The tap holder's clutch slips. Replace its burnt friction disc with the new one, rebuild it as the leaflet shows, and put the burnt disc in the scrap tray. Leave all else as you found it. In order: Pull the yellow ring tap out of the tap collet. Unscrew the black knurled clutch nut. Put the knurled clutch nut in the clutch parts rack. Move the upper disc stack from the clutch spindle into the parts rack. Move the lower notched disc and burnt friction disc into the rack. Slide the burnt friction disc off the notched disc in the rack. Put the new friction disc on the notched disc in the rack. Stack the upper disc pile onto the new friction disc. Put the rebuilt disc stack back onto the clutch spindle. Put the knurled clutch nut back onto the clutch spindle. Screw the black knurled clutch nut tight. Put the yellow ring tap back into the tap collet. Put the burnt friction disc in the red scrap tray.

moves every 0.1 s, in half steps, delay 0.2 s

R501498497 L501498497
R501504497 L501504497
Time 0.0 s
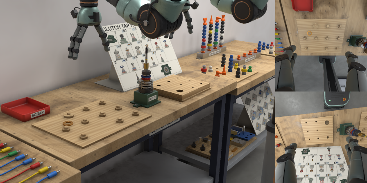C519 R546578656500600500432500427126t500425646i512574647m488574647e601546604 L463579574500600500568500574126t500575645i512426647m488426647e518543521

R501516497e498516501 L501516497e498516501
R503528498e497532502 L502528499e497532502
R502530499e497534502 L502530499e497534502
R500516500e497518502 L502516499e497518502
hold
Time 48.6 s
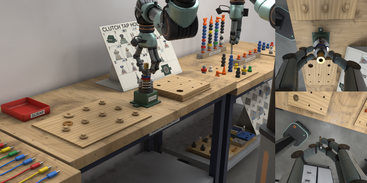C519 R601585652500600501536499593000t500492645i512507647m488500645e627549579 L511608623500600500428500569038t500528646i512473647m488473647e534551546

L501498498500498500500i500506500
Lt500494500i500506500m500506500
L501498498500496500500t500499500i500506500m500506500
L501498498500488500500t500498499i500502499m500501499
L502498496500454500500t500487496i500509497m500509497
L499498497500416500500t500476490i500517493m500516494
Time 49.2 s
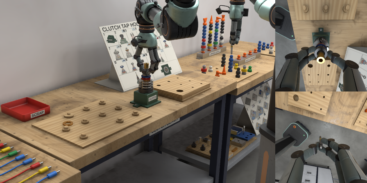C519 R601585652500600501536499593000t500492645i512507647m488500645e627549579 L511608623500600500426500567029t500525646i512479647m488478647e534550546

L499498497500396500500t500470486i500522491m500522492
L502498496500388500500m500521492
L502496496499388502500i500522491
L502496496499388502500t500473487
L502496496500388500500
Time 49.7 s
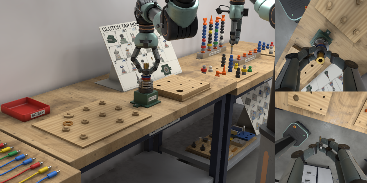C519 R601585652500600501536499593000t500492645i512507647m488500645e627549579 L511609623500600500401500488024t500521645i512480646m488480646e534551546

L502496496500388500500t500476490i500519493m500518494
L502496496500388500500t500473488i500521492m500520493
L504496497500388500500
L504496497500388500500m500520492
L504496497500388500500t500474488
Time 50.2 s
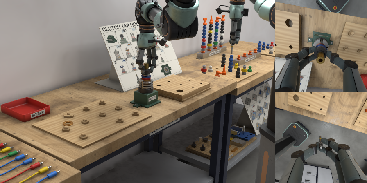C519 R601585652500600501536499593000t500492645i512507647m488500645e627549579 L511608622500600500462500407024t500521645i512480646m488480646e534551546

L503496499500390500500
L503496499500388500500
L503496499498388499500
L503496499498388499500
L501496498499388502500
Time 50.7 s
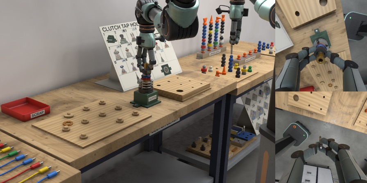C519 R601585652500600501536499593000t500492645i512507647m488500645e627549579 L511608622500600500563500422024t500521645i512480646m488480646e534551546

L501496498499386502500t500477490i500519493m500518494
L501496498500388500500t500474489i500521492m500520493
L501496498500388500500t500476490i500519493m500518494
L501496498500388500500t500475489i500520492m500519493
L501498498500388500500i500521492m500520492
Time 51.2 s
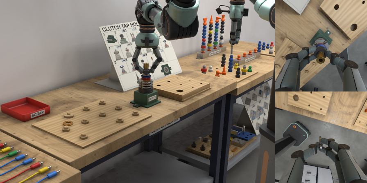C519 R601585652500600501536499593000t500492645i512507647m488500645e627549579 L511608623500600500598500518024t500521645i512480646m488480646e534550546

L501498498500388500500
L501498498500388500500
L499498497500388500500
L499496497500396500500
L501494498500436500500
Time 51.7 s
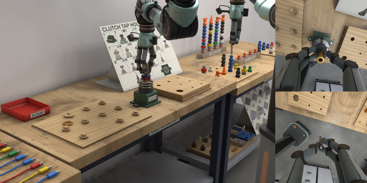C519 R601585652500600501536499593000t500492645i512507647m488500645e627549579 L511608623501600500532500595024t500521645i512480646m488480646e534550546

L501492498500478500500
Lt500477490i500519493m500517493
Lt500483493i500515495m500513495
hold
Lt500482493m500514495
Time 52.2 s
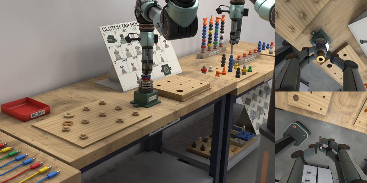C519 R601585652500600501536499593000t500492645i512507647m488500645e627549579 L511607623501600500493500600024t500521645i512480646m488480646e533550546

L501494498t500481493
L501484498
L501470498
L500452496
L500442491500504500500
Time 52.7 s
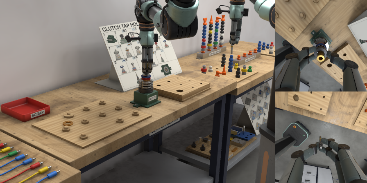C519 R601585652500600501536499593000t500492645i512507647m488500645e627549579 L511605623501600500493500600024t500522645i512480646m488480646e534550546

L497454480500514500500
L493476467500526500500
L486492447500540500500
L482502433500552500500
L483514431500560500500
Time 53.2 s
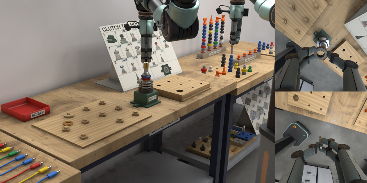C519 R601585652500600501536499593000t500492645i512507647m488500645e627549579 L510595618501600501508499600024t500522645i512480646m488480646e533553541

L484528437500562500500
L489546446500562500500t500479491i500518493m500516494
L491560454499562502500t500476490i500520492m500518493
L491566458499562502500t500474488i500522491m500520492
L491566458500562500500
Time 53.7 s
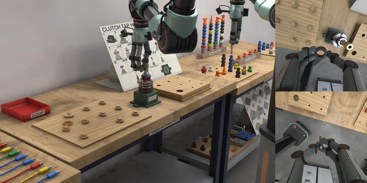C519 R601585652500600501536499593000t500492645i512507647m488500645e627549580 L506604601501600500560499580024t500521645i512480646m488480646e531559525

L491566458500562500500
L491568458500562500500
L490564460500558500500
L491554466501550498500
L496538475500538500500
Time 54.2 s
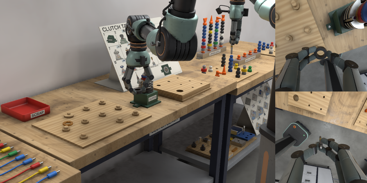C519 R601585652500600501536499593000t500492645i512507647m488500645e627549580 L503623590500600499595500532024t500521645i512480646m488480646e529560515

L498524483502524501500t500477490i500520492m500518493
L500510491502510501500t500478491i500519493
Lt500482493i500516494m500514495
L503496499500500500500
hold
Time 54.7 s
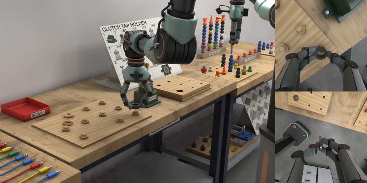C519 R601585652500600501536499593000t500492645i512507647m488500645e627549580 L501631586500600500600500507024t500521645i512480646m488480646e528561511

Lt500481493
hold
L501498498
hold
L500498500
hold
L501498498
hold
L501504498
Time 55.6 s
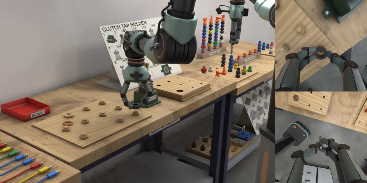C519 R601585652500600501536499593000t500492645i512507647m488500645e627549580 L501631586500600500600500508024t500522645i512480646m488480646e528561512

L501512498
L502518496
L501520498
L501516498
hold
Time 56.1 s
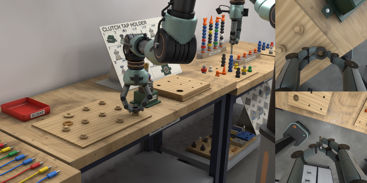C519 R601585652500600501536499593000t500492645i512507647m488500645e627549580 L501635586500600500600500508024t500522645i512480646m488480646e528561512

hold
Lt500486495i500512496m500510497
L501496498t500495499i500504499m500504499
Lt500501500i500499500m500499500
L501494498t500502500i500498500m500498500
L501484498t500503500i500497500m500497500
L502470501t500504500i500496500m500496500
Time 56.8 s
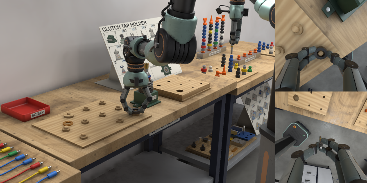C519 R601585652500600501536499593000t500492645i512507647m488500645e627549580 L501636586500600500600500508027t500524646i512479647m488479646e528561512

L505450512t500512500i500487500m500487500
L509432525t500516500i500483500m500483500
L513420539
L514414546
L513410551
